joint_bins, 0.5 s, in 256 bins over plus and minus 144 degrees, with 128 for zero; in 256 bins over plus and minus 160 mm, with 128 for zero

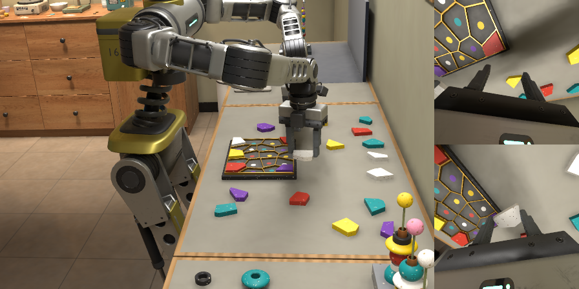R joints 88 31 -107 106 -97 73 3, 402 -94 72, 1 0 -100, 96 -29 1, 56. L joints 81 37 -101 115 -110 72 51, 391 93 70, 13 -9 -99, 52 86 -1, 67. Torso joints 446. Base. Camera 504 -1385 661, -22 89 -40, 97 22 -7

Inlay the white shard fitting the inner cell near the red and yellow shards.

124 128 128 143 120 131 190 110 126 121 131 111 134 132 150 155 128 128 128 128
